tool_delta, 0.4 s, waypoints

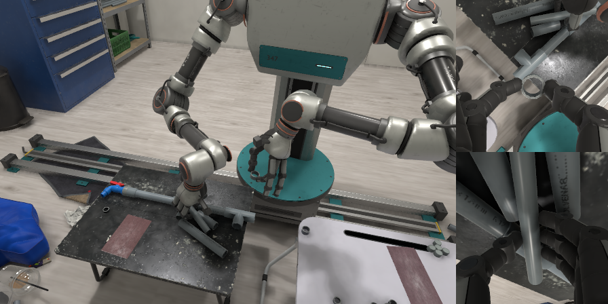R -109 712 605, -14 97 21, -77 3 -64, 16, tips 0 -19 145, 23 15 147, 0 16 147, -23 16 146. L 95 542 594, -42 90 -10, -48 -13 87, 22, tips 0 22 145, 23 -80 144, 0 -18 147, -23 -79 144. Base. Camera 1058, 1 62 79, 100 -2 0

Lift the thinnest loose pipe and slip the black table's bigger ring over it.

R501499455500504500484t500527487i500485494m500484494r500487496 L500500500500500500485t500495499i500500500m500507498r500501501
